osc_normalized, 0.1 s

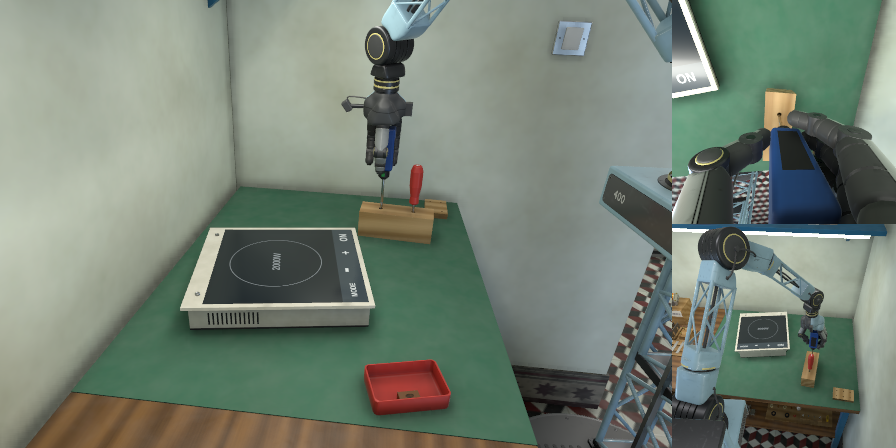R 583 -389 201, -2 -9 -100, -12 -99 10, 36, tips 0 -27 175, 30 13 174, 0 31 179, -30 30 179. Base. Camera 685 741 557, 0 -90 -43, -100 -2 4

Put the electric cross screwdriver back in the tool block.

[-0.002, 0.002, -0.013, 0.000, 0.000, 0.000, 0.73, 0.000, 0.000, 0.000, 0.000, 0.000, 0.000, 0.000, 0.000, 0.000, 0.000, 0.000, 0.000, 0.000, 0.000, 0.000]
